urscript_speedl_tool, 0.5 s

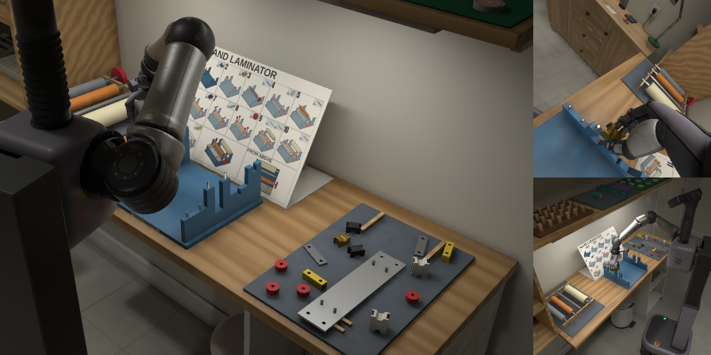R -281 767 1399, 13 95 -27, -74 28 62, 16, tips 13 24 105, 18 53 105, 3 53 105, -11 68 102. Base. Camera 1779, 1 54 84, 100 -2 0

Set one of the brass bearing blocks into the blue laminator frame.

speedl(in_tool([-0.004, 0.007, 0.024, 0.00, 0.01, 0.00]), a=5)
rq_move(252)
set_thumb([0.000, 0.000, 0.000])
set_index([0.000, 0.000, 0.000])
set_middle([0.000, 0.000, 0.000])
set_ring([0.000, 0.000, 0.000])
set_base([0.000, 0.000, 0.000])
